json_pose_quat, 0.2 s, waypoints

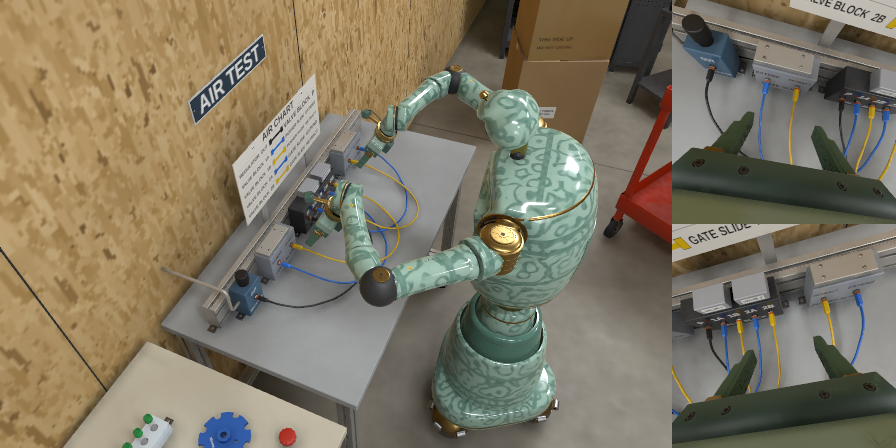R 549 -164 194, 51 -4 -86, -8 -100 0, 80. L 573 203 195, 52 -4 -86, -8 -100 0, 80. Base. Camera 75 1181 1358, 28 -63 -72, -93 -35 -6
{"right": {"position": [0.549, -0.164, 0.194], "rotation": [0.011, 0.964, -0.036, 0.264], "gripper": 0.080}, "left": {"position": [0.573, 0.203, 0.195], "rotation": [0.010, 0.962, -0.037, 0.269], "gripper": 0.080}, "base": [0.000, 0.000, 0.000]}

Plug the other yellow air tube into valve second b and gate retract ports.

{"done": true}
